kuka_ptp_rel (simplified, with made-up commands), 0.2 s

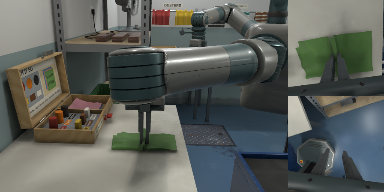R joints 123 55 -108 139 -71 82 -100, 395 -245 158, 0 0 -100, 1 -100 0, 40. L joints 95 68 -105 139 84 -82 7, 402 320 14, 0 0 -100, -90 -43 0, 9. Torso joints 599. Base. Camera 47 1009 426, 44 -84 -31, -88 -47 1

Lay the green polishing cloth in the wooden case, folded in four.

R: PTP_REL {A1 0.02, A2 0.04, A3 0.00, A4 0.05, A5 0.00, A6 0.00, A7 0.02}
L: PTP_REL {A1 1.86, A2 0.24, A3 1.36, A4 0.34, A5 2.74, A6 -1.54, A7 -0.18}
L: GRIP(4.8)
